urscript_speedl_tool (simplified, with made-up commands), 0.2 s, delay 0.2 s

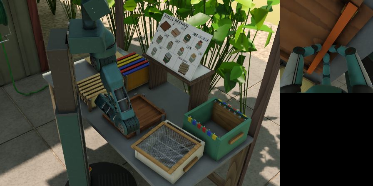R -110 1320 1456, 15 98 13, -76 20 -62, 21, tips 0 -24 152, 14 8 149, -14 8 149. Base. Camera 1360, 1 61 80, 100 -1 0

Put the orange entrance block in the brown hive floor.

speedl(in_tool([0.000, 0.000, 0.000, 0.00, 0.00, 0.00]), a=5)
rq_move(181)
set_thumb([0.000, 0.000, 0.000])
set_index([0.000, 0.000, 0.000])
set_middle([0.000, 0.000, 0.000])
set_base([0.000, 0.000, 0.00])
